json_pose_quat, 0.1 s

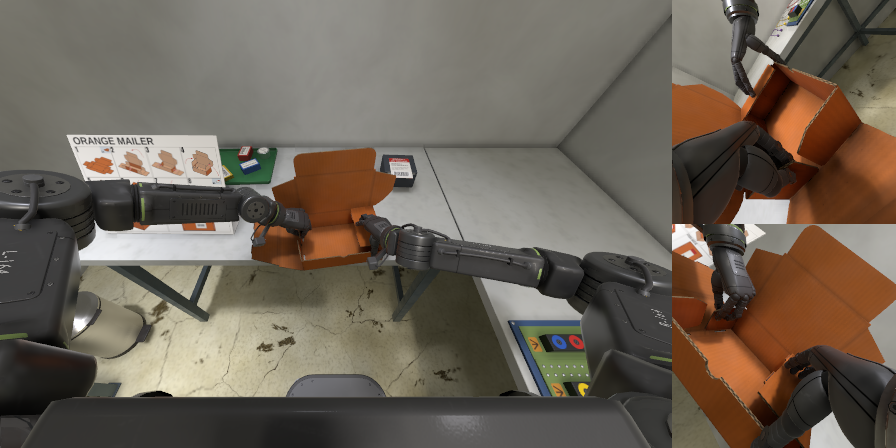R 485 -86 930, 23 15 -96, 90 35 27, 81, tips 13 -12 103, 17 90 104, 4 90 105, -11 90 102, -23 88 86. L 524 105 899, 23 3 -97, -15 99 -1, 0, tips 12 -32 104, 20 -41 105, 5 -41 104, -8 -36 47, -18 -35 43. Base. Head 0 52. Camera 125 -1 1449, 62 0 -78, 0 -100 0
{"right": {"position": [0.485, -0.086, 0.930], "rotation": [0.056, 0.556, 0.819, 0.127], "gripper": 0.081, "thumb": [0.013, -0.012, 0.103], "index": [0.017, 0.090, 0.104], "middle": [0.004, 0.090, 0.105], "ring": [-0.011, 0.090, 0.102], "little": [-0.023, 0.088, 0.086]}, "left": {"position": [0.524, 0.105, 0.899], "rotation": [0.116, -0.073, 0.991, 0.005], "gripper": 0.000, "thumb": [0.012, -0.032, 0.104], "index": [0.020, -0.041, 0.105], "middle": [0.005, -0.041, 0.104], "ring": [-0.008, -0.036, 0.047], "little": [-0.018, -0.035, 0.043]}, "base": [0.000, 0.000, 0.000], "head": [-0.001, 0.900]}

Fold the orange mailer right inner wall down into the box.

{"right": {"position": [0.493, -0.084, 0.929], "thumb": [0.013, -0.010, 0.103], "middle": [0.003, 0.089, 0.106]}, "left": {"position": [0.525, 0.107, 0.891], "rotation": [0.113, -0.073, 0.991, 0.007], "thumb": [0.019, -0.070, 0.079], "index": [0.012, -0.020, 0.092], "middle": [0.003, -0.024, 0.092], "ring": [-0.009, -0.036, 0.047]}}
